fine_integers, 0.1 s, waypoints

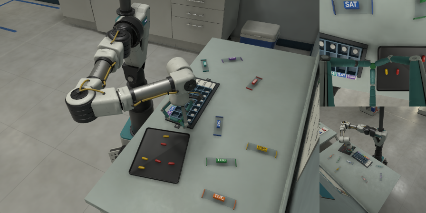R 360 -346 884, 1 -1 -100, -44 -90 0, 13, tips 0 -13 167, 12 6 167, -12 7 167. Base. Camera 588 -1121 1744, -28 68 -68, 95 32 -7
36048,-34553,88437,30560,-7044,130,1345,0,-1250,16662,1161,633,16733,-1200,652,16718,0,0,0

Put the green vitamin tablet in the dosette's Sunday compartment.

35295,-29547,88296,31110,-4084,-43,0,0,-1098,16586,881,468,16588,-914,492,16574,7,3,0
